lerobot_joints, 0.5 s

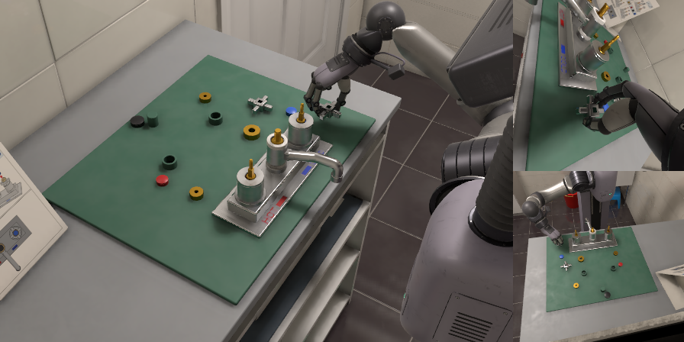R joints 148 116 58 114 -84 -87 -30, 361 -380 49, 0 0 -100, 82 57 0, 25, tips 13 19 104, 20 56 105, 6 58 105, -9 35 48. Torso joints 612. Camera 148 544 815, 26 -66 -71, -93 -37 1
{"j1.pos": 148.5, "j2.pos": 116.4, "j3.pos": 57.8, "j4.pos": 113.5, "j5.pos": -83.7, "j6.pos": -87.3, "j7.pos": -29.6, "grip.pos": 31, "thumb_x.pos": 12.6, "thumb_y.pos": 19.3, "thumb_z.pos": 104.4, "index_x.pos": 19.7, "index_y.pos": 56.1, "index_z.pos": 105.3, "middle_x.pos": 5.7, "middle_y.pos": 57.7, "middle_z.pos": 105.4, "ring_x.pos": -8.6, "ring_y.pos": 35.2, "ring_z.pos": 48.1, "t1.pos": 611.6}

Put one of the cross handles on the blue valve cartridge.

{"j1.pos": 149.2, "j2.pos": 114.2, "j3.pos": 58.3, "j4.pos": 113.8, "j5.pos": -82.1, "j6.pos": -87.9, "j7.pos": -27.8, "grip.pos": 12, "thumb_x.pos": 13.2, "thumb_y.pos": 33.6, "thumb_z.pos": 101.0, "index_x.pos": 18.9, "index_y.pos": 49.1, "index_z.pos": 103.6, "middle_x.pos": 4.9, "middle_y.pos": 50.2, "middle_z.pos": 102.9, "ring_x.pos": -8.6, "ring_y.pos": 35.8, "ring_z.pos": 47.0, "t1.pos": 611.7}
